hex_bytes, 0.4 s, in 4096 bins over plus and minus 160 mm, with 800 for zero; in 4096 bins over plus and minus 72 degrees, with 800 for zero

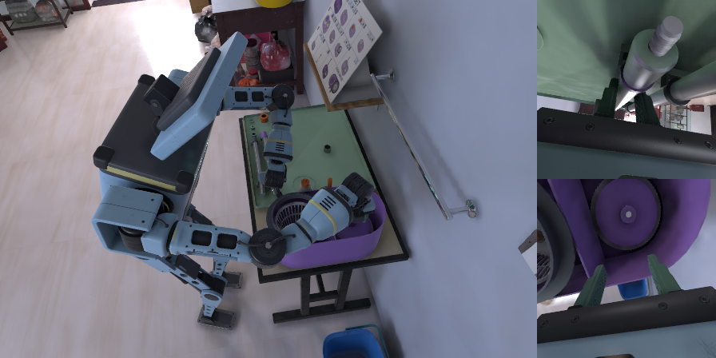R 206 1031 645, 8 99 11, 98 -9 15, 60. L -78 1213 1011, -10 71 70, -99 -1 -13, 24. Base. Camera 1959, -6 77 63, 100 7 0

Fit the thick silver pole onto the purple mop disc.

80080080080080080073E6C37EB6B280780A7FAFFF800800800
